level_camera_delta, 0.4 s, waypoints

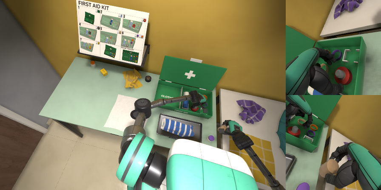R 568 876 254, 4 99 11, 43 -12 90, 33, tips 16 21 124, 24 70 125, 6 68 125, -10 43 56, -22 42 51. L 458 949 451, 1 100 1, -89 1 -45, 60, tips 15 -9 124, 24 -84 125, 7 -84 125, -10 -41 66, -21 -39 59. Base. Camera 1019, 5 87 48, 100 -5 0

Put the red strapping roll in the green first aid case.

R500500500500500500485t502520495i499490497m500491497r499500500l501499500 L501489500500500500499t500500500i500500500m500500500r500500500l500501501
